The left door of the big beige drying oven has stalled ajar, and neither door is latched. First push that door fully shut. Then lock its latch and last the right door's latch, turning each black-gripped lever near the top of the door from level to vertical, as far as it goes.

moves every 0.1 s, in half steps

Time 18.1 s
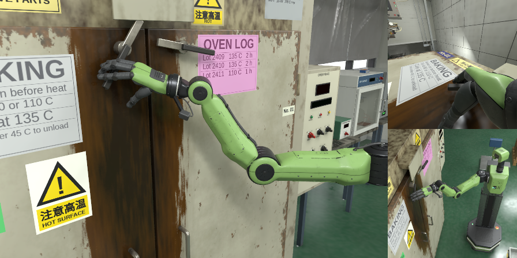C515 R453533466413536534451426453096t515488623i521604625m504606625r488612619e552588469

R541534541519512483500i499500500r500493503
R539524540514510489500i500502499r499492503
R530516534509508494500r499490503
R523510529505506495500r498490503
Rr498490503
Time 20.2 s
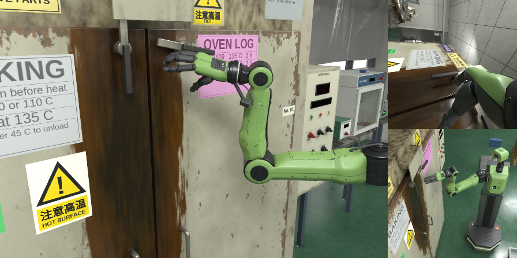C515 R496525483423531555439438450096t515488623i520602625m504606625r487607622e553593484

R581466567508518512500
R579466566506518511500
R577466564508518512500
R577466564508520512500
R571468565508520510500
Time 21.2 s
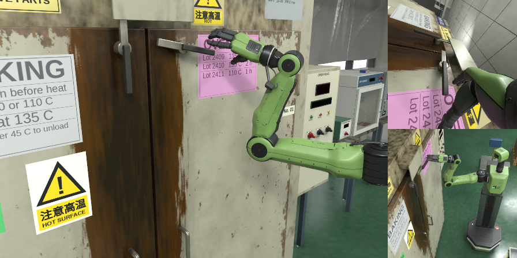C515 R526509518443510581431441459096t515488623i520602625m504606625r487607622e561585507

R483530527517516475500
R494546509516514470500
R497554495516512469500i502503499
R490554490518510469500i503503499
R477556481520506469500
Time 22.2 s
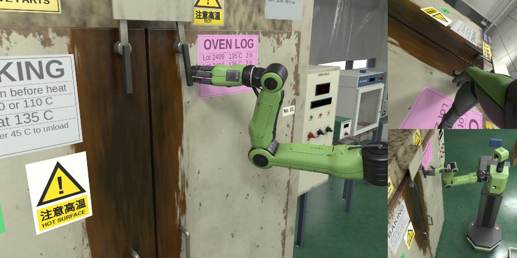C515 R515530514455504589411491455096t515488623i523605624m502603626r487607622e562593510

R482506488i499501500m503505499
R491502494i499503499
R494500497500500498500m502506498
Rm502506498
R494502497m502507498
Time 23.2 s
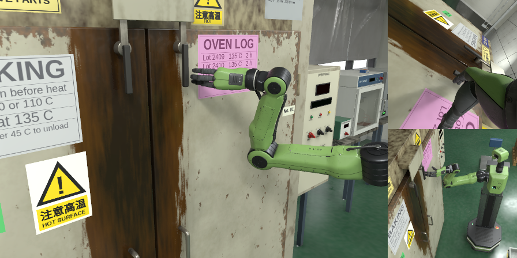C515 R519531510454499589412491454096t515488623i521606624m506611624r487607622e562594510

R560498442513490519500m498496501
R553496435514486521500
R543496435512482521500m499497501
R534496439509482518500
R527496454506484511500
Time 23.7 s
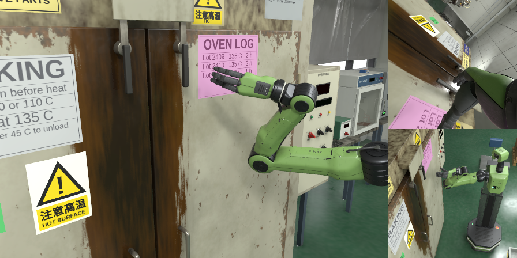C515 R531530494443481580422481440096t515488622i521606624m504606625r487607622e562597510

R520496469505490507500
R511496486
R503498496
hold
hold
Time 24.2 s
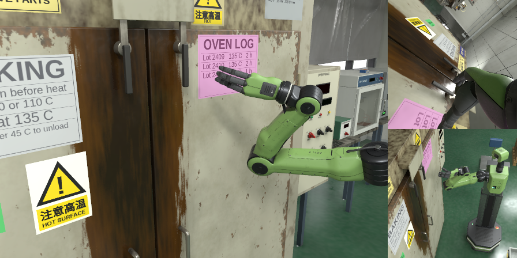C515 R533529491441479578424481438096t515488623i521606624m504606625r487607622e561598507

hold
R500498498500500502500
hold
R502500500500500500500
hold
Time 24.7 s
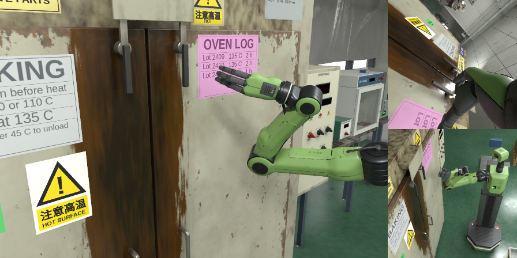C515 R533529491441478578424480438096t515488623i521606624m504606625r487607622e561598507

hold
hold
hold
hold
hold
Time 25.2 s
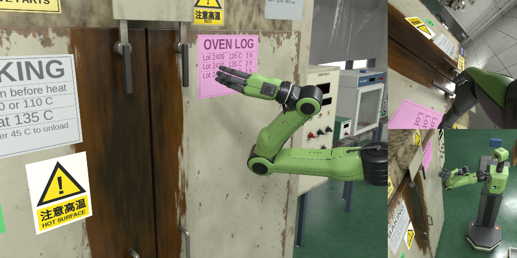C515 R533529491441478578424480438096t515488623i521606624m504606625r487607622e561597507

hold
hold
hold
hold
hold
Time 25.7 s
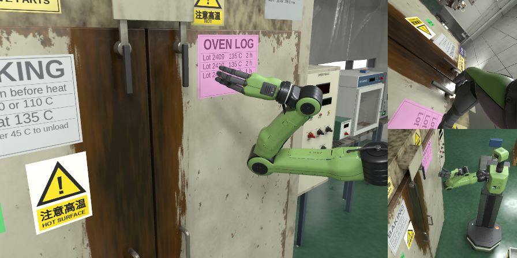C515 R533529491441478578424480438096t515488623i521606624m504606625r487607622e561597507

done
